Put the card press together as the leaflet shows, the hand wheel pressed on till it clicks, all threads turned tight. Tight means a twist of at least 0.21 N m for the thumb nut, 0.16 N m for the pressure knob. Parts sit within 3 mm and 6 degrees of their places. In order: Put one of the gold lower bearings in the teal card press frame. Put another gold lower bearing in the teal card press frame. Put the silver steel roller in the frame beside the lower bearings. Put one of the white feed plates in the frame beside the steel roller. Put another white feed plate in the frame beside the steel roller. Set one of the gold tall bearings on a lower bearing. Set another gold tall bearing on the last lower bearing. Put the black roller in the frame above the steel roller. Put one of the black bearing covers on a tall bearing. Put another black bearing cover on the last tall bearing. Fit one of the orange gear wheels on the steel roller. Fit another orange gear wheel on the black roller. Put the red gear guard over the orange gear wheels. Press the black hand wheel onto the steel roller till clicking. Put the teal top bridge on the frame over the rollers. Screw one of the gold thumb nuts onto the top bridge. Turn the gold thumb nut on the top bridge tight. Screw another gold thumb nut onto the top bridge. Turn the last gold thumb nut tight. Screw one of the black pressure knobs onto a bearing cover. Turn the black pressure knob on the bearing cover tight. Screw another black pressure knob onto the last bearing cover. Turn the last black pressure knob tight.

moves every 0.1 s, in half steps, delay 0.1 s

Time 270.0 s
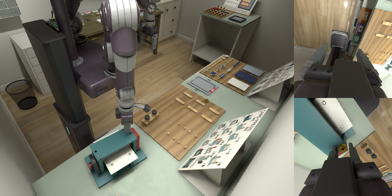C543 R485673376500600500459500591037e484545377 L509637512500600500570500429094e452541501

R498500501500398500500
R498498501500398500500
R498498501500398500500
R498498501500398500500
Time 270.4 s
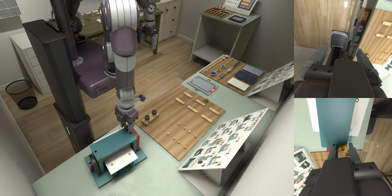C543 R485673376500600500410500544037e485545377 L509637512500600500570500429094e452541501

R498498501500400500500
R498498501502400499500
R498498501502398499500
R498498501500400500500
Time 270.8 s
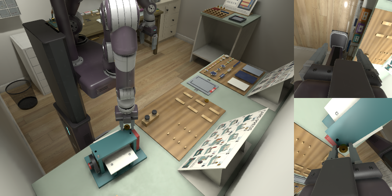C543 R485673376500600500405500468037e484545377 L509637512500600500570500429094e452541501

R498500501499400498500
R498500501499398498500
R498498501500398500500
R500498503500398500500e503498500 Le500502500
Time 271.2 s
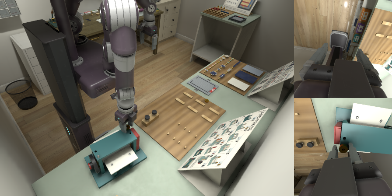C543 R485673376500600500465500406037e484545378 L509637512500600500570500429094e452541501

R500498503500400500500
R498498501500400500500
R498498501500398500500
R498498501499398498500
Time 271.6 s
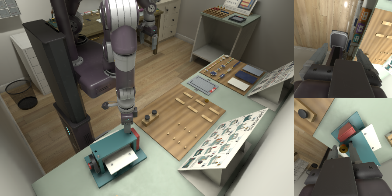C543 R485673376500600500532500405037e484545378 L509637512500600500570500429094e452541501

R498498501499400498500
R498498501500400500500e500500500 Le500502500
R498498501500406500500
R498500501500442500500
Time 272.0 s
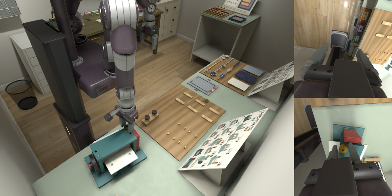C543 R485673376500600500589500455037e484545378 L509637512500600500570500429094e452541501

hold
hold
hold
R498498501500500500463
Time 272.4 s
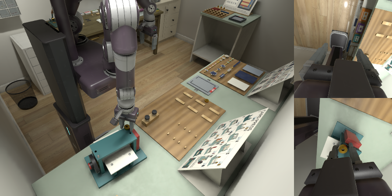C543 R485673376500600500596500471037e484545378 L509637512500600500570500429094e452541501

R498498501500508500500
R499498498499544498500
R499498498499582498500
R497498500500600500500
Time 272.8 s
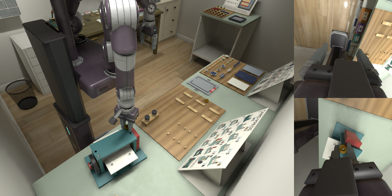C543 R485673376500600500586500449026e484545378 L509637512500600500570500429094e452541501

R498498501500602500500
R498498501500602500500
R498498501501600502500
R497498502501602502500
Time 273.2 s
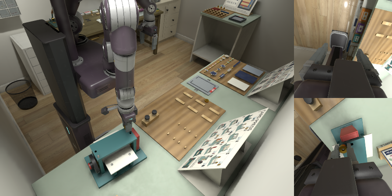C543 R485673376501600500516500401025e484545377 L509637512500600500570500429094e452541501

R497498502501602502500
R497498502501602502500
R498498504501600502500
R498498504501600502500
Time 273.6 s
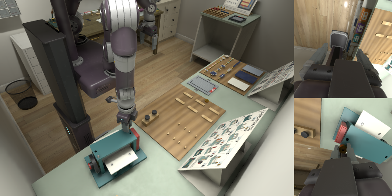C543 R485673375500600500441500419025e484545377 L509637512500600500570500429094e452541501

R498498504501602502500
R498498504501602502500
R498498504501602502500
R499498506501600502500
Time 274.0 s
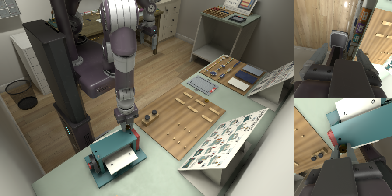C543 R485673375501600500403501475025e484545377 L509636512500600500570500429094e452541501

R499498506501602502500
R499498506501600502500
R501498504501602502500
R501498504501600502500
